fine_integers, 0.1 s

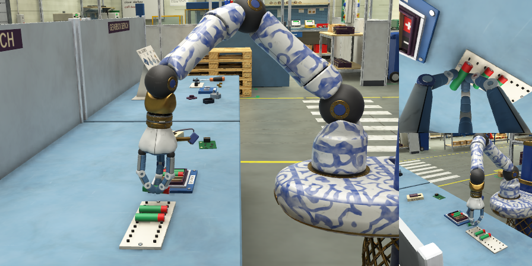R 524 172 913, 9 1 -100, 3 100 1, 9, tips 0 -24 147, 5 4 147, -6 4 146. Base. Camera 357 1224 1311, 6 -97 -24, -100 -5 -2
52450,17197,91335,490,30535,188,942,0,-2432,14697,539,392,14662,-602,383,14598,0,0,0

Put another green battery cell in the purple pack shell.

51999,11851,93086,332,27917,875,0,0,-1177,14210,-835,-482,13787,660,-350,13766,-12,-10,0
